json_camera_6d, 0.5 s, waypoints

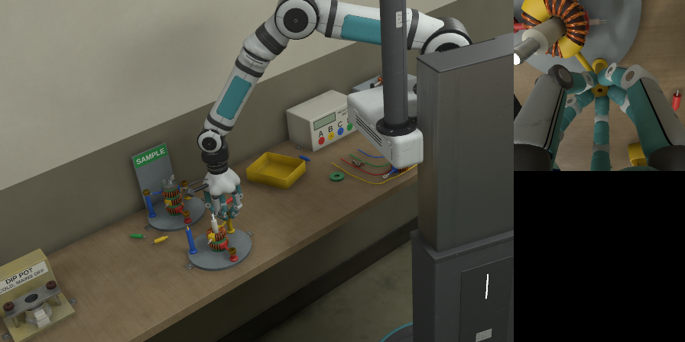R -85 122 1776, 14 85 51, 36 -53 77, 16, tips 0 -16 146, 14 -9 146, 12 12 145, -6 15 146, -15 -1 146. Base. Camera 1078, -14 -85 -51
{"arm": {"position": [-0.085, 0.122, 1.776], "rotation": [-0.922, -0.076, 0.380, 0.361, -0.525, 0.770], "gripper": 0.016, "thumb": [0.000, -0.016, 0.146], "index": [0.014, -0.009, 0.146], "middle": [0.012, 0.012, 0.145], "ring": [-0.006, 0.015, 0.146], "little": [-0.015, -0.001, 0.146]}, "base": [0.000, 0.000, 0.000]}

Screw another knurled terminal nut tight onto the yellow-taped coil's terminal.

{"arm": {"position": [-0.086, 0.121, 1.776], "rotation": [-0.761, -0.244, 0.602, 0.635, -0.474, 0.610], "gripper": 0.002, "thumb": [0.000, -0.003, 0.140], "index": [0.001, 0.007, 0.136], "middle": [-0.004, 0.002, 0.135], "ring": [-0.004, -0.004, 0.136], "little": [0.005, -0.006, 0.135]}, "base": [0.000, 0.000, 0.000]}
